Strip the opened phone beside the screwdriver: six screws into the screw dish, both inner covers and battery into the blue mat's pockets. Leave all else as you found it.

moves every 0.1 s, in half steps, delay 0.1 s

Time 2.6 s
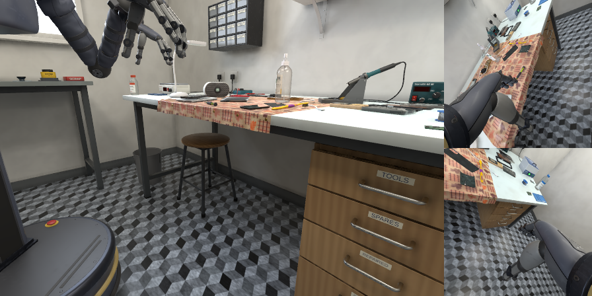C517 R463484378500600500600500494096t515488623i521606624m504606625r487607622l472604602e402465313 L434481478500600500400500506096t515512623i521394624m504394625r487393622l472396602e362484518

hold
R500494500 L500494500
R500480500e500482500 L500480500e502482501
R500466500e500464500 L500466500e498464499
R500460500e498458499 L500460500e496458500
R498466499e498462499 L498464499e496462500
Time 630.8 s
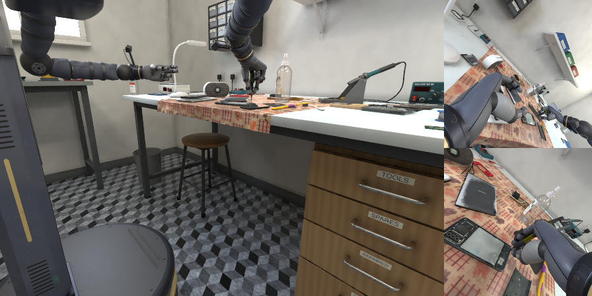C517 R527508473509599514562483577003t515538624i524557626m506555625r490543556l478542551e515450367 L442486520585500447447500415035t515478624i524428625m506428625r490460566l478461559e330483471

hold
Rt502509497i498492497
hold
hold
hold
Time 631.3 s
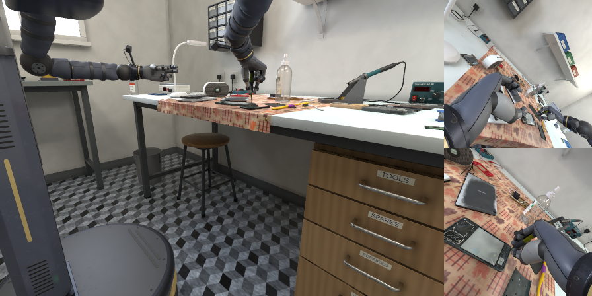C517 R527508473509599514562483577003t515538624i525557626m506555624r490543556l478542551e515450367 L442486520585500447447500415035t515478624i524428625m506428625r490460566l478461559e330483471

R498502499t502510497m500497499
R497500498i497491497
hold
hold
R500502500t501506498i499493498m501499500
R500504500
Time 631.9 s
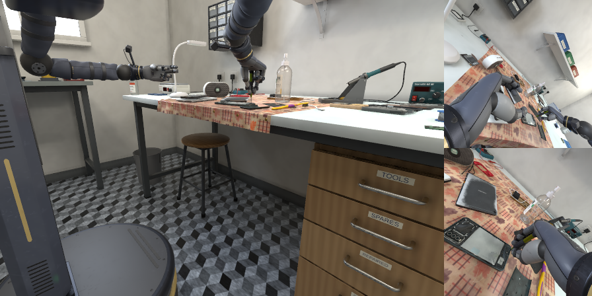C517 R526508472509599514562483577003t515538624i524558626m506555625r490543556l478542551e515450367 L442486520585500447447500415035t515478624i524428625m506428625r490460566l478461559e330483471

Rr500499501l500500501
hold
hold
R499504502t501506498
hold
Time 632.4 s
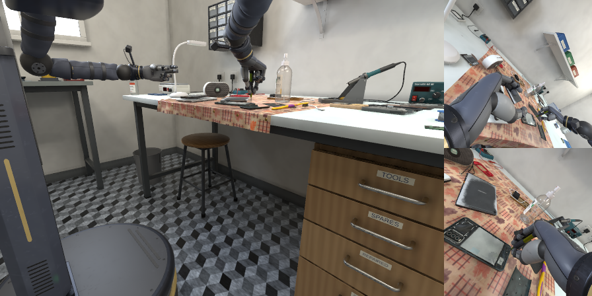C517 R526508472509599514562483577004t515538624i525558626m507555625r490542557l478541552e515450367 L442486520585500447447500415035t515478624i524428625m506428625r490460566l478461559e330483471

Rt501505498i498494498r500500501l501499501
Rt501506498
Rt501507498i498493498
Rt502510497i498492497m500497498r500500499l500501500
Rt502511496l500501499
R498502499t502511497r500501498
R498500499i498491497l500500499
Rt502513495i498490496m499495498
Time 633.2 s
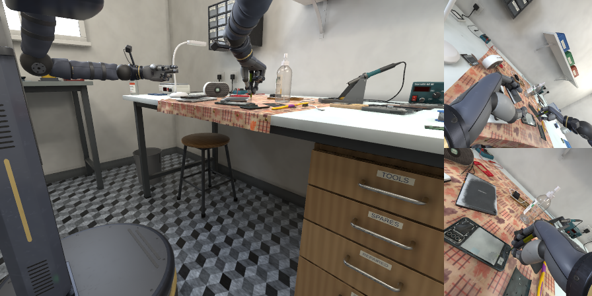C517 R526508472509599514562483577003t515538624i524558626m507555624r490543557l478541552e515450367 L442486520585500447447500415035t515478624i524428625m506428625r490460566l478461559e330483471

Rt502512495
R500502500t502509497i498492497m500497499r500500499l501501499
R500504500t501507498m500498499
Rt502510497i498491497m500497499
Rt502512496
Rt502513496i498490497m500496498
hold
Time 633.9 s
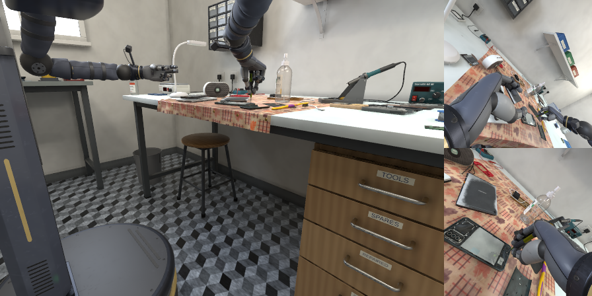C517 R526508472509599514562483577003t515538624i525557626m506555625r490543556l478542551e515450367 L442486520585500447447500415035t515478624i524428625m506428625r490460566l478461559e330483471

hold
Rt502510497i498492497m500497499
Rt502508497i498493497m500498499
Rt501506498i498493498m500499500l500499501
Rt501505498i498494498r500500501
Rt501507498i498493498m500498499
hold
Rt502508498
R498502499i498492497
R498500499r500500499
R498500499i498493497
Rt501507498
R500502500t501504499i499494499m500499500r500500501l501500501
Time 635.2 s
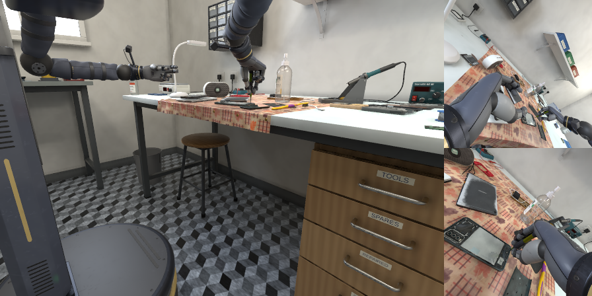C517 R526508472509599514562483577004t515538624i524558626m506555625r490543556l478541552e515450367 L442486520585500447447500415035t515478624i524428625m506428625r490460566l478461559e330483471

R500504500t501505498i499494498r500499502
Rt501506498i499493498
Rm500499499
Rm500498499
Rt502508498
Rt502509497i498492497m500497499r500501499
Rr500501498l500500499
Rm500498499
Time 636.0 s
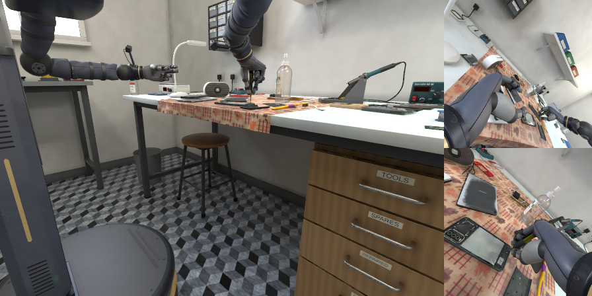C517 R526508472509599514562483577003t515538624i525557626m506555625r490543557l479541552e515450367 L442486520585500447447500415035t515478624i524428625m506428625r490460566l478461559e330483471

Rt501508498i498493498
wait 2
R500502500
R500498500t502506498i498493498e503492502
R498498499t501504499i498494498m500499500r500500501l500500501
Rt501503499i498495498r500499502l501499502
Rt501503499m500501500r500499503l501499503
